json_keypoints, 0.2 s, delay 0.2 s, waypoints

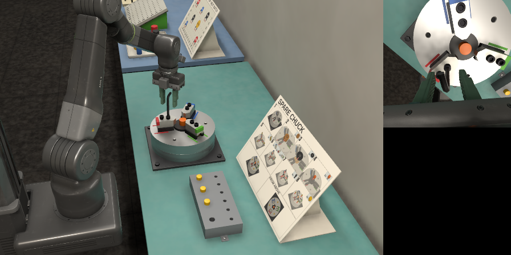R 401 357 203, -3 -4 -100, 78 -63 0, 40. Base. Camera 195 -969 1051, 17 79 -59, 98 -22 0
{"arm": {"points": [404.2, 361.5, 322.5, 377.3, 375.4, 202.6, 423.8, 338.1, 202.7]}, "base": [0.0, 0.0, 0.000]}

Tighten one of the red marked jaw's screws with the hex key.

{"arm": {"points": [404.0, 361.3, 322.7, 392.8, 362.8, 202.8, 408.4, 350.3, 202.9]}, "base": [0.0, -0.6, 0.000]}
